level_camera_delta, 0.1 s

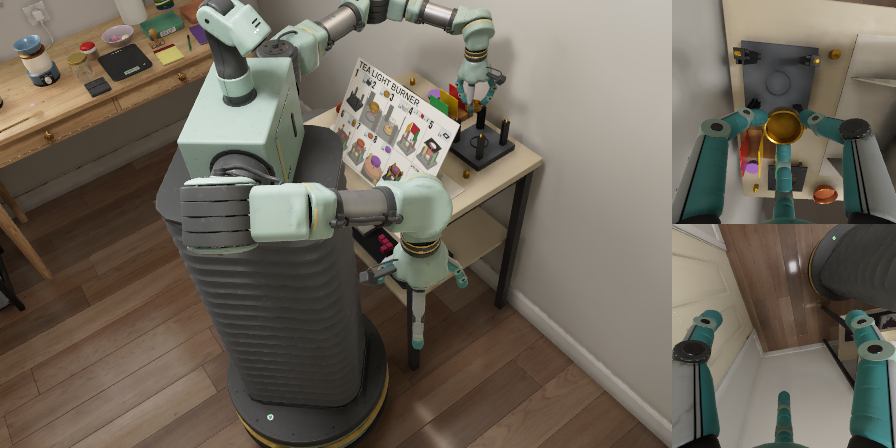R 57 843 559, 0 100 0, 13 0 99, 142, tips 0 -82 147, 71 41 147, -71 41 147. L 287 1071 1366, 2 100 -4, -36 -3 -93, 41, tips 0 28 146, 25 -14 146, -24 -14 147. Base. Camera 1235, -8 75 66, 99 10 0

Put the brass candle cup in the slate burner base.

R500500499500500500500 L524546487500502500485t500490496i486507495m514508494 B500500500
